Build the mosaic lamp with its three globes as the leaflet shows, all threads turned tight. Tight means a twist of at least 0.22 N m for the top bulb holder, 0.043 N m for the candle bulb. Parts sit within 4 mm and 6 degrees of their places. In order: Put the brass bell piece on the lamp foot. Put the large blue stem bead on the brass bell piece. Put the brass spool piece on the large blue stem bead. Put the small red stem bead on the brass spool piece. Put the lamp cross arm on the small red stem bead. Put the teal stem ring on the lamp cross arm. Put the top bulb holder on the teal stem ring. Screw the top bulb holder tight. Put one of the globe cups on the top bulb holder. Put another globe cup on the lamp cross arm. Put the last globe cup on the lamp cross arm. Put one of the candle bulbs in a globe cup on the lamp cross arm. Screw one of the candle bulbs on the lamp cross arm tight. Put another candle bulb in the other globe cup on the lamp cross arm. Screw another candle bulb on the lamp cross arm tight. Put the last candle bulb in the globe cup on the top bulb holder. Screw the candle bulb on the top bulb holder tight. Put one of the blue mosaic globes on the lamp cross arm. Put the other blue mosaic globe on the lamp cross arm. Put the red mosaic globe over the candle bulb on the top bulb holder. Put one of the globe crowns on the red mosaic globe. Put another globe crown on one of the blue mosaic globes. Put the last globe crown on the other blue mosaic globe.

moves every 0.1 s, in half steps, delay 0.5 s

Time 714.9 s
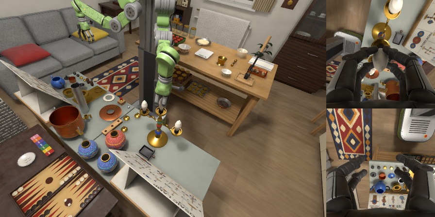C546 R351650579500600500587500451065t518460646i518540646m482540646r482460646e423607561 L511637390500600502462502408008t519511646i518487646m482487646r482513646e508588464

Lt499511501i500491501m500491501r500509501
Lt499512501i500489501m500489501r500511501
Lt499511501i500489501m500489501r500511501
L500498502500494500500t500504500i500495500m500495500r500505500
L500498500500470500500i500499500m500499500r500501500
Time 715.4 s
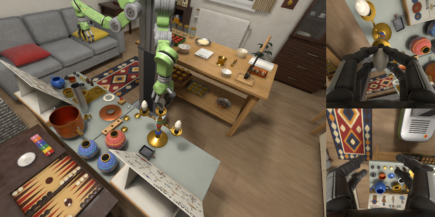C546 R351650579500600500587500451065t518460646i518540646m482540646r482460646e423607561 L511637390502600501412503453009t519512646i518487646m482487646r482513646e507588465

L500498500500440500500t500498500
L502498502500412500500r500499500
L502498502500396500500t500499500
L502498502500388500500
L500498502500386500500
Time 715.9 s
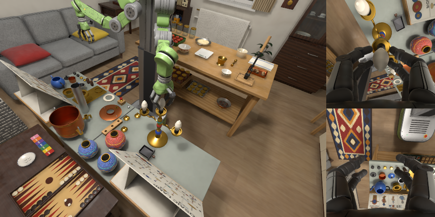C546 R351650579500600500587500451065t518460646i518540646m482540646r482460646e423607561 L511637390502600501413503451034t518525647i518475646m482476647r482525647e507588465

L500498502500386500500
L502498502500386500500e502510498
L502498502500386500500
L502498502500388500500e502504500
L500500502500386500500e502502502
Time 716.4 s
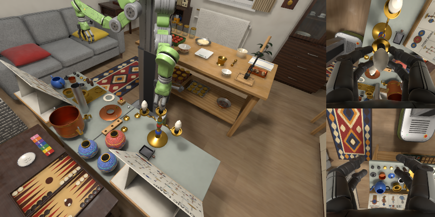C546 R351650579500600500587500451065t518460646i518540646m482540646r482460646e423607561 L511637390500600503480503402031t518523647i518476646m482476647r482524647e508592463

L502500502500386500500e501500504
L502498502500386500500e501504504
L502496502500386500500e501502504
L499498504500386500500
L499498504500386502500e500510500
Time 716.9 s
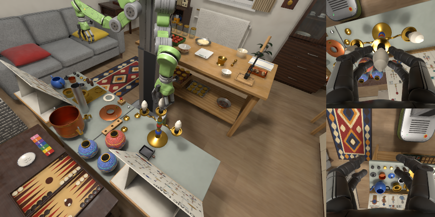C546 R351650579500600500587500451065t518460646i518540646m482540646r482460646e423606561 L511637390498600501573502432031t518523647i518476646m482476647r482524647e508596463

R500500502 L500500502500386502500e500506502
L500498502500386500500e500502502
L500498502500386500500e498504502
L502498502500386500500e498502502
L502498502500386500500
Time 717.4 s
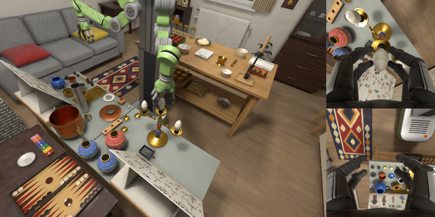C546 R351650579500600500587500451065t518460646i518540646m482540646r482460646e423606561 L511637390498600499593503538031t518523647i518476646m482476647r482524647e508597464

L500498502500386500500e498506498
L500498502500386502500e498500498
L500500502500390502500
L501500504500404500500
L500498502500424500500t500497500i500502500m500503500r500497500e499508494
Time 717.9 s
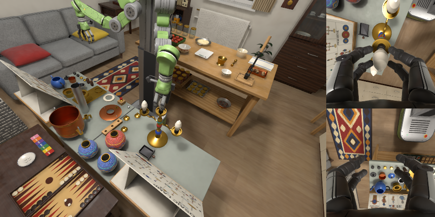C546 R350650579500600500587500451065t518460646i518540646m482540646r482460646e423606561 L511637390500600497525503597031t518523647i518476646m482476647r482524647e508598465

L500498502500460500500t500495500i500508500m500505500r500495500
L500498502500490500500t500495500i500506500m500505500r500495500
Lt500495500m500505500r500495500
Lt500495500i500504500m500505500r500495500
Lt500498499i500503499m500503499r500497499
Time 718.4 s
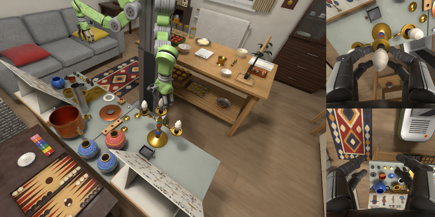C546 R350650579500600500587500451065t518460646i518540646m482540646r482460646e423606561 L511637390501600498436502577031t518523647i518476646m482476647r482524647e508600464

Lt500493497i500511496m500510496r500490496
L502498502500506500500t500488495i500518493m500518493r500483493
L502498502500530500500t500485494i500521491m500522491r500480491
L499498504498560500500m500520491
L499498504498588500500m500518492
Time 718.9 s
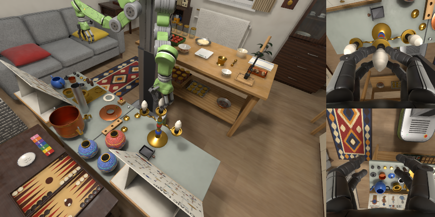C546 R350650579500600500587500451065t518460646i518540646m482540646r482460646e423606561 L511637390502600498429502570017t518516647i518483646m482483647r482516647e508600463

L499498504500606500500t499489495i500517492m500517492r500482492
L501498504500616500500t499490496i500516493m500516493r500484493
L502498502500618500500t499491496i500515494m500515494r500485494
L502498502500618500500m500514494
L502498502500618500500t499491496i500514494r500486494
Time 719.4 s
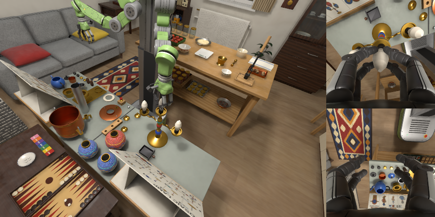C546 R350650579500600500587500451065t518460646i518540646m482540646r482460646e423606561 L511637390501600497452503588009t519512645i518487645m482487645r482513645e508600464

L502498502498618500500t499492496m500513494
L502498502498618500500r500487495
L502498502500618500500i500513495m500513495
L500498502500618500500t500491496i500515494m500515494r500485494
L500498502500618500500t500490496i500516493m500516493r500484493
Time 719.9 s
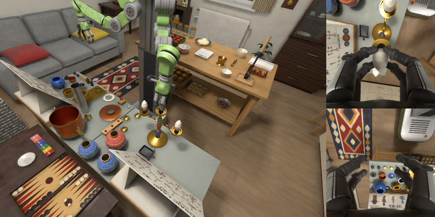C546 R350650579500600500587500451065t518460646i518540646m482540646r482460646e423606561 L511637390498600498552503585010t519512645i518487645m482487645r482513645e508595465

L500498502500618500500e499490494
L500498502498618500500
L500498500498618500500e499496496
L500498500500618500500e499498494
L500498502500618500500t499491497m501514494r501485494
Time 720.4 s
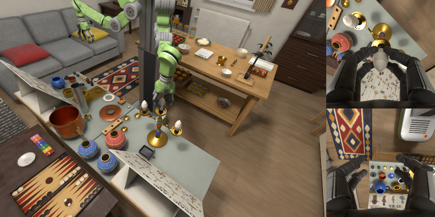C546 R350650579500600500587500451065t518460646i518540646m482540646r482460646e423606561 L511637390497600500599503485010t519512645i518487645m482487645r482513645e508588465

Re500498500 L500498502498618500500e498498500
L500498502498618500500t499492496i501514494m501514494r501486494e498502500
L500498502500618500500t499493497m501513495r501487495e498502500
L500498502500616500500t499494497i501512495m501511495r501489495e498500500
Re500498500 L500498502500600500500i501512495m501511495r501488495e498506502
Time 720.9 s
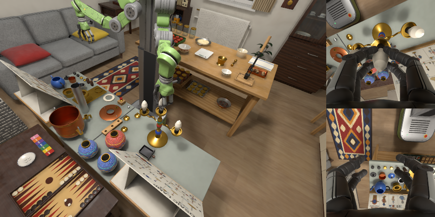C546 R350650579500600500587500451065t518460646i518540646m482540646r482460646e423607561 L511637390499600502545503411009t519512645i518487645m482487645r482513645e508588464

L500498502498578500500t499495498i501509497m501509497r501491497
L500498502500546500500t500498499i500503499m500503499r500497499
L500498502500520500500t500501500i500499500m500499500r500501500
Lt500501500r500501500
L500498502t500502500i500499500m500499500r500502500
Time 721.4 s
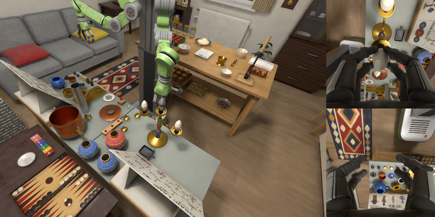C546 R350650579500600500587500451065t518460646i518540646m482540646r482460646e423606561 L511637390501600502445503417010t519512645i518487645m482486645r482513645e508587464

Lt500503500i500498500m500498500r500502500
L500498502500494500500t500507500i500494500m500494500r500506500
L502498502500470500500t499508500i500492500m500492500r500508500
L502498502500440500500t499506501i500492501m500492501r500506501
L501500504500412500500i500496501m500497501
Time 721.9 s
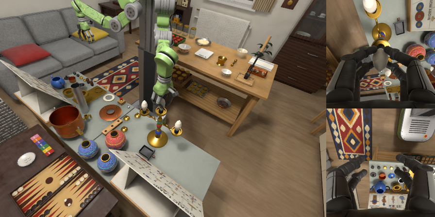C546 R350650579500600500587500451065t518460646i518540646m482540646r482460646e423606561 L511637390502600501423503436013t519514646i518485646m482484646r482515646e507587465

L501500504500394500500
L502500502500388500500i500501500m500501500
L502498502500386500500i500501500
L500498502500384500500
L500498502500384500500e502512500
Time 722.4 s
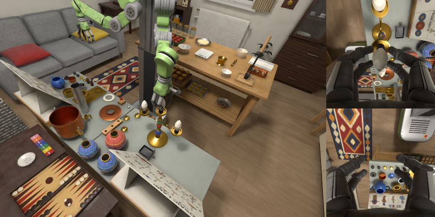C546 R350650579500600500587500451065t518460646i518540646m482540646r482460646e423606561 L511637390501600502445503417030t518523646i518476646m482476646r482523646e507588464

L502498502500386500500
L502498502500386502500e502506502
L502498502500384500500
L500498502500384500500e502506502
L500500502500386500500e499504504
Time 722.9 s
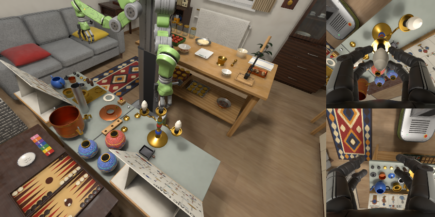C546 R350650579500600500587500451065t518460646i518540646m482540646r482460646e423606561 L511637390499600502543502410031t518523646i518476647m482476647r482523647e508594463

L499500504500386500500
L501498504500386500500e500510502
L500498502500384502500e500502502
L502500502500384502500
Re500502500 L501500504500384500500e497506504
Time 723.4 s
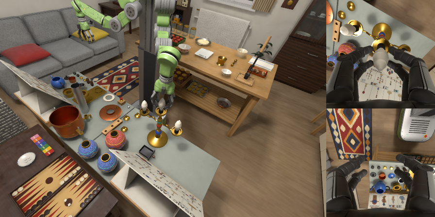C546 R350650579500600500587500451065t518460646i518540646m482540646r482460646e423606561 L511637390498600500600502501031t518523646i518477647m482476647r482523647e508597464

L500498502500386500500e498500502
L500498502500386500500e498498500
L500498502500386500500e498502498
L500498502500388500500e498500498
L500498502500402500500
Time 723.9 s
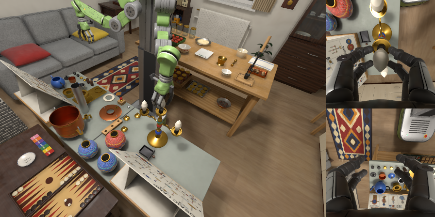C546 R350650579500600500587500451065t518460646i518540646m482540646r482460646e423605561 L511637390498600498558503581031t518523646i518477647m482476647r482523647e508599464

L500498502500424500500t500497500i500503500m500503500r500497500
L502498502498458500500t500495500i500505500m500505500r500495500
L502498502498490500500i500505500m500505500r500495500
Lt500495500i500505500m500505500r500495500
Lt500495500i500505500m500505500r500495500
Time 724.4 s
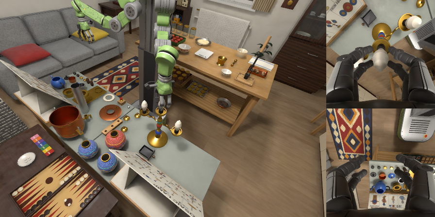C546 R350650579500600500587500451065t518460646i518540646m482540646r482460646e423606561 L511637390501600498462502593031t518523646i518477647m482476647r482523647e508599464

Lt500496499i500506498m500506498r500494498
Lt500491497i500514495m500514495r500487495
L500500502500506500500t500488495i500518492m500519492r500482492
L500498502500530500500m500517493r500484493
L500498502500558500500t500493496i500512495m500512495r500488495
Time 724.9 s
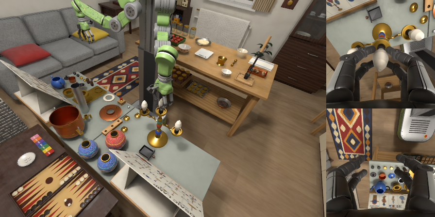C546 R350650579500600500587500451065t518460646i518540646m482540646r482460646e423606561 L511637390502600497441503580019t518517647i518482647m482482647r482517647e508600464

L500498502500588500500t500494497i500511496m500511496r500489496
L500498502500608500500t500493497i500512495m500512495r500488495
L500498502500616500500t499490496i500515493m500515493r500484493
L502498502500618500500t499489495i500517492m500518492r500482492
L502498502500618500500m500517492
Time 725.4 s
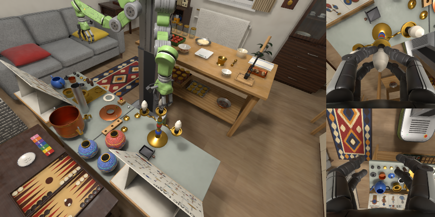C546 R351650579500600500587500451065t518460646i518540646m482540646r482460646e423606561 L511637390501600497459503591011t519513646i518487646m482487646r482514645e508600464

L502498502500616500500
L502498502500616500500
L502496502500618500500r500482492
L502496502500618500500
L502496502500618500500
